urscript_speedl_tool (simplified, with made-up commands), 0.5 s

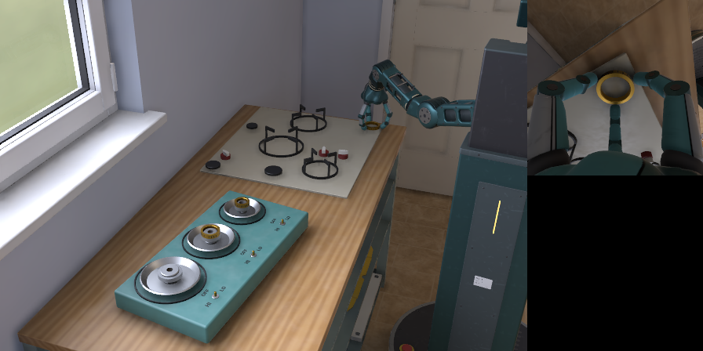R 396 981 2118, 0 100 0, 16 0 -99, 63, tips 0 -39 152, 34 20 152, -35 20 152. Base. Camera 1004, 0 49 87, 100 1 0

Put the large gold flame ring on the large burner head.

speedl(in_tool([0.000, 0.000, -0.027, 0.00, 0.00, 0.00]), a=5)
rq_move(189)
set_thumb([0.000, 0.014, -0.004])
set_index([-0.016, -0.010, -0.006])
set_middle([0.017, -0.009, -0.007])
set_base([0.000, 0.000, 0.000])
